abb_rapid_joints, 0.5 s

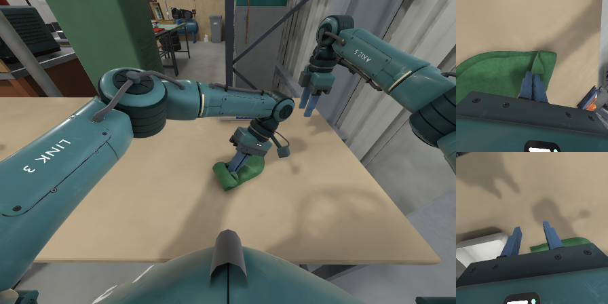R joints 94 29 -75 54 -97 106 -64, 601 -259 119, 0 1 -100, -100 3 0, 44. L joints 100 -13 -111 60 113 -110 -86, 421 -16 21, -25 50 -83, -37 74 56, 4. Torso joints 244. Base. Head 0 43. Camera 112 0 377, 73 0 -68, 0 -100 0
T_ROB_R: MoveAbsJ [94.4,29.0,-74.7,54.1,-96.9,106.0,-63.8], vmax, fine, tool0;
T_ROB_R: g_MoveTo 44.4;
T_ROB_L: MoveAbsJ [99.5,-12.6,-110.8,59.6,112.6,-109.6,-85.7], vmax, fine, tool0;
T_ROB_L: g_MoveTo 3.8;
Set_torso [243.6];
Set_base [0.0,0.0,0.0];
Set_head [0.1,43.1];

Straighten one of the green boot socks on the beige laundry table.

T_ROB_R: MoveAbsJ [94.3,29.0,-74.7,54.0,-97.0,105.9,-63.8], vmax, fine, tool0;
T_ROB_L: MoveAbsJ [100.6,-8.8,-111.6,66.2,113.8,-107.8,-83.7], vmax, fine, tool0;
T_ROB_L: g_MoveTo 0.0;
Set_base [0.0,0.1,0.0];
Set_head [-0.1,43.1];
